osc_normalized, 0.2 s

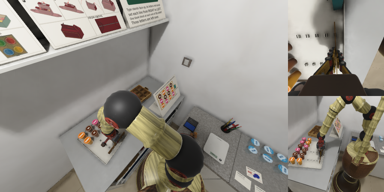R 359 313 870, 1 1 -100, -77 -64 -1, 2. Base. Camera 50 171 1751, 62 -21 -75, -32 -95 0

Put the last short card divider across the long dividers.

[-0.001, 0.005, 0.043, 0.000, 0.000, 0.000, 1.00, 0.000, 0.000, 0.000]
